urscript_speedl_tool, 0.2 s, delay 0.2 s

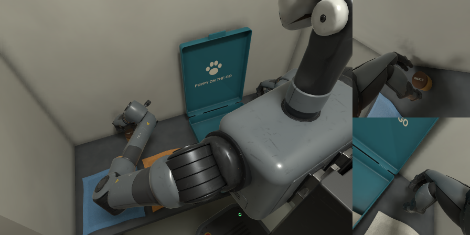R 358 810 775, 0 100 0, -31 0 95, 44, tips 17 17 124, 26 77 125, 6 77 125, -13 40 67. L -303 834 649, 0 100 0, 89 0 -45, 74, tips 17 -2 124, 28 -91 125, 6 -92 124, -13 -40 66. Base. Camera 930, -7 76 64, 100 9 0

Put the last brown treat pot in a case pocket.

speedl(in_tool([0.000, 0.000, 0.000, 0.00, 0.00, 0.00]), a=5) # right
rq_move(137) # right
set_thumb([0.000, 0.000, 0.000]) # right
set_index([0.000, 0.000, 0.000]) # right
set_middle([0.000, 0.000, 0.000]) # right
set_ring([0.000, 0.000, 0.000]) # right
speedl(in_tool([0.012, -0.004, 0.057, 0.02, -0.04, 0.00]), a=5) # left
rq_move(60) # left
set_thumb([0.000, 0.000, 0.000]) # left
set_index([0.000, 0.000, 0.000]) # left
set_middle([0.000, 0.000, 0.000]) # left
set_ring([0.000, 0.000, 0.000]) # left
set_base([0.000, 0.000, 0.00])
